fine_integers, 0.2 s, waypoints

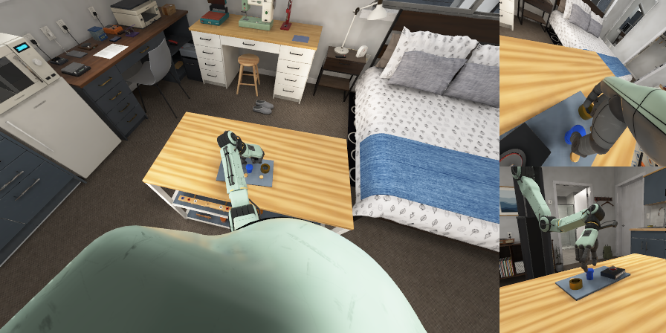R 575 329 80, -1 -1 -100, 75 -66 0, 41, tips 19 15 142, 20 97 143, 8 52 89, -13 48 79. Camera 102 57 884, 46 28 -84, 53 -85 1
57523,32904,7962,28615,12888,-187,4067,1923,1499,14210,1957,9730,14347,794,5223,8941,-1330,4821,7936

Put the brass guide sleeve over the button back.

58867,28605,7958,28575,12832,-188,4078,1909,1479,14201,1957,9723,14352,797,5230,8875,-1333,4820,7947
